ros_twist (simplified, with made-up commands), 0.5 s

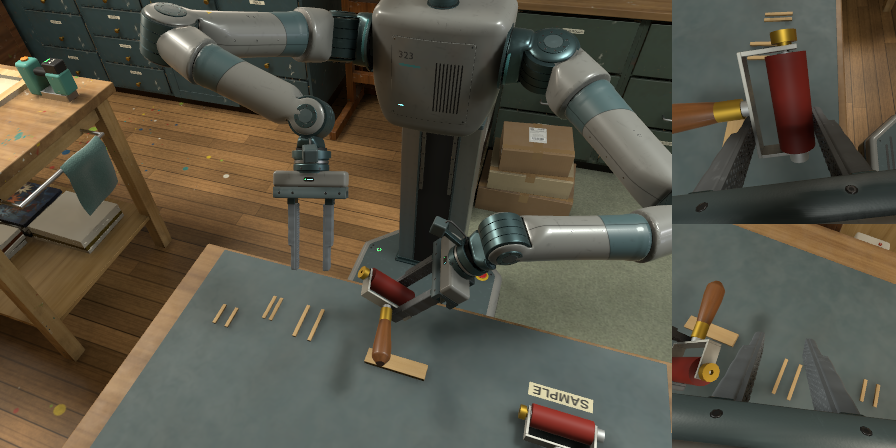R 651 -78 217, 62 18 -76, 28 -96 0, 46. L 598 70 99, 16 -64 -75, -98 -22 -2, 63. Camera 1150 227 915, -62 -31 -72, -37 93 -7

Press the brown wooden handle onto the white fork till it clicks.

right_twist: {linear: {x: -0.064, y: -0.176, z: 0.023}, angular: {x: 0.09, y: -0.37, z: 0.00}}
right_gripper: {position: 0.046}
left_twist: {linear: {x: 0.019, y: 0.060, z: -0.047}, angular: {x: 1.02, y: 0.16, z: -0.26}}
left_gripper: {position: 0.023}
